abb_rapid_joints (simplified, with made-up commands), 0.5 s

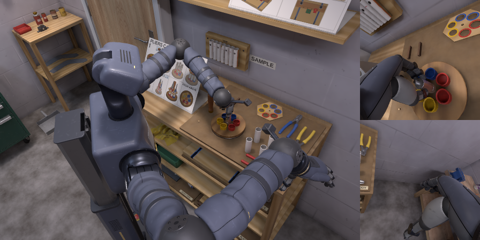R joints -11 127 18 115 100 -49 42, 505 -329 307, 0 0 -100, 100 0 0, 96, tips 15 -12 123, 21 106 124, 4 106 125, -13 107 122, -28 104 102. L joints 96 36 -110 112 62 -100 136, 509 199 95, 1 0 -100, -53 -85 -1, 17, tips 15 -31 124, 24 -63 126, 6 -63 125, -10 -40 62, -21 -40 56. Torso joints 715. Base. Camera 113 -656 1004, 13 70 -70, 96 -27 -9
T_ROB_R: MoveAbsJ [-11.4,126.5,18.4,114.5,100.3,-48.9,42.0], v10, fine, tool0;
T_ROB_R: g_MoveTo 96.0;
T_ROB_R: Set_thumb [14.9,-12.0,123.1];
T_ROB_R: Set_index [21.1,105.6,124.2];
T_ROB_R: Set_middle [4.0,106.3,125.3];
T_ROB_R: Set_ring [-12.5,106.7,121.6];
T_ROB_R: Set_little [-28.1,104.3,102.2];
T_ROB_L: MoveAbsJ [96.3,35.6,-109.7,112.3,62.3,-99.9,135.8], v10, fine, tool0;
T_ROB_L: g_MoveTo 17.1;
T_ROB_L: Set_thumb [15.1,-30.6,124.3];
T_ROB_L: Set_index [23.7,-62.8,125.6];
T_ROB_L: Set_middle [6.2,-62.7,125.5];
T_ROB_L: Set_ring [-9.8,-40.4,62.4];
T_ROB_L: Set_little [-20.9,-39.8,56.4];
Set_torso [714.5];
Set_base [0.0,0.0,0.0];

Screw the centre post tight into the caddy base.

T_ROB_R: MoveAbsJ [-11.6,126.5,18.3,114.6,100.0,-48.7,42.2], v10, fine, tool0;
T_ROB_L: MoveAbsJ [101.7,53.9,-117.3,123.0,46.8,-61.4,83.2], v150, fine, tool0;
T_ROB_L: g_MoveTo 2.1;
T_ROB_L: Set_thumb [15.5,-44.4,120.3];
T_ROB_L: Set_index [22.8,-55.6,123.5];
T_ROB_L: Set_middle [6.2,-55.4,122.4];
T_ROB_L: Set_ring [-9.7,-41.3,57.1];
T_ROB_L: Set_little [-21.1,-40.7,52.5];
Set_torso [715.6];
Set_base [0.2,0.0,0.0];
